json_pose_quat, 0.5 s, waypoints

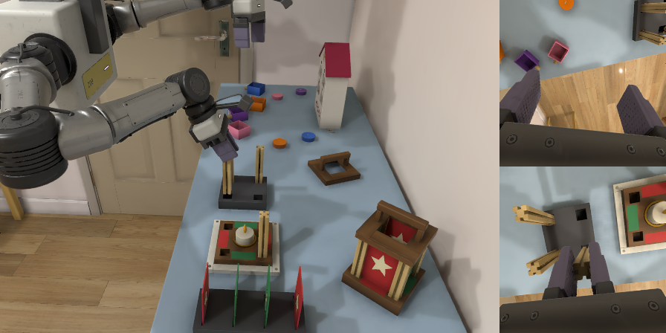R 495 -310 156, 49 0 -87, 0 -100 0, 18. L 529 0 323, 6 -13 -99, -36 -93 10, 94. Base. Camera 571 -1062 617, -3 83 -55, 100 5 1
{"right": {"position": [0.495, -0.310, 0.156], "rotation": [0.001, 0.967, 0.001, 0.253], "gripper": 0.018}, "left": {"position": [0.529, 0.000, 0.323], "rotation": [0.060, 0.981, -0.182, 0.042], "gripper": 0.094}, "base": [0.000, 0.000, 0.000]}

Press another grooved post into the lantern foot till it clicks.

{"right": {"position": [0.503, -0.425, 0.179], "rotation": [0.001, 0.968, 0.001, 0.253], "gripper": 0.000}, "left": {"position": [0.529, -0.001, 0.323]}}
